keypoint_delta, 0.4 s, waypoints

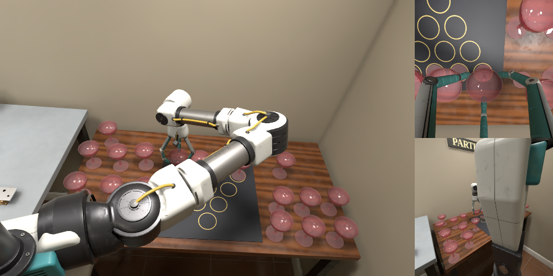R -60 873 756, 0 100 0, -85 0 52, 74, tips 0 -43 199, 38 22 200, -37 22 200. Base. Camera 1733, 5 70 71, 100 -7 0

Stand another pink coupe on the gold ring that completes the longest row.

R500489499509500498492500506t500495500i504503499m495503499 B500500500
